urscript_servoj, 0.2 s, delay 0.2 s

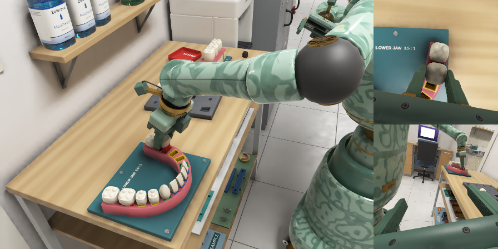R joints 10 46 -24 124 -79 72 -122, 305 -84 136, -18 98 -10, 89 20 41, 110. L joints 82 98 -91 103 -113 59 -3, 422 566 79, 36 4 -93, 8 -100 -1, 34. Torso joints 267. Camera -36 970 589, 54 -58 -61, -77 -64 -7
servoj([0.1710, 0.8104, -0.4259, 2.1654, -1.3848, 1.2587, -2.1378]) # right
rq_move(0) # right
servoj([1.4385, 1.7032, -1.5899, 1.7924, -1.9732, 1.0262, -0.0519]) # left
rq_move(175) # left
set_torso([0.267])

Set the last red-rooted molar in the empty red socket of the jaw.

servoj([0.1720, 0.8096, -0.4268, 2.1647, -1.3852, 1.2588, -2.1373]) # right
servoj([1.4120, 1.6818, -1.6205, 1.7696, -1.9663, 0.9578, -0.0232]) # left
rq_move(198) # left
